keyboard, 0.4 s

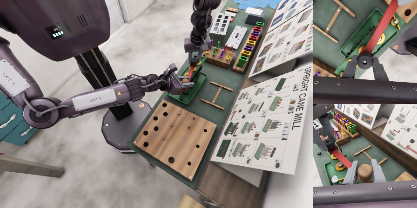R 102 561 444, 81 47 36, 41 0 -91, 28. L 144 560 580, 0 100 0, -100 0 -3, 33. Base. Camera 766, -8 86 51, 100 9 0

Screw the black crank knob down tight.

L> e48 x33
